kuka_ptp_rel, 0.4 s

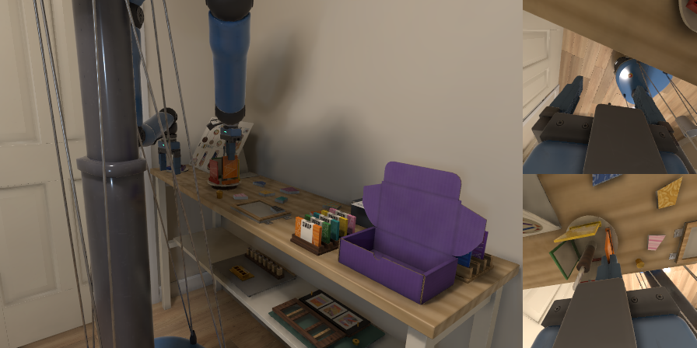R joints -41 35 63 0 -99 59, 498 154 981, 0 0 -100, -30 -95 0, 3. L joints 29 -9 112 0 -104 -35, 343 360 922, 0 0 -100, -10 -99 0, 94. Torso joints 806. Base. Camera -573 -799 1253, 78 58 -23, 60 -80 2

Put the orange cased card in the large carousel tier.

R: PTP_REL {A1 -0.06, A2 0.08, A3 -0.60, A4 0.00, A5 0.50, A6 0.06}
R: GRIP(0.4)
L: PTP_REL {A1 0.02, A2 0.03, A3 -0.05, A4 0.01, A5 0.00, A6 -0.02}
